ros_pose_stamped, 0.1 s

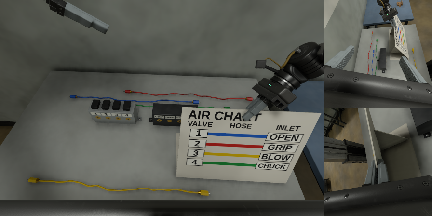R 389 -263 247, -37 60 -71, 86 -6 -50, 3. L 487 110 526, 9 -80 -59, -93 15 -34, 110. Base. Head 0 55. Camera 122 0 668, 57 0 -82, 0 -100 0
right_pose: {position: {x: 0.3887, y: -0.2626, z: 0.2475}, orientation: {x: -0.725, y: -0.572, z: -0.044, w: 0.381}}
right_gripper: {position: 0.0028}
left_pose: {position: {x: 0.4866, y: 0.1097, z: 0.5257}, orientation: {x: 0.520, y: -0.725, z: 0.394, w: 0.220}}
left_gripper: {position: 0.1100}
base: {forward: 0.0000, left: 0.0000, turn_left: 0.000}
head: {pan: 0.000, tilt: 0.959}

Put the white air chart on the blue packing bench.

right_pose: {position: {x: 0.3879, y: -0.2646, z: 0.2493}, orientation: {x: -0.726, y: -0.572, z: -0.043, w: 0.380}}
right_gripper: {position: 0.0000}
left_pose: {position: {x: 0.4868, y: 0.1097, z: 0.5257}, orientation: {x: 0.520, y: -0.725, z: 0.394, w: 0.220}}
head: {pan: -0.002, tilt: 0.958}
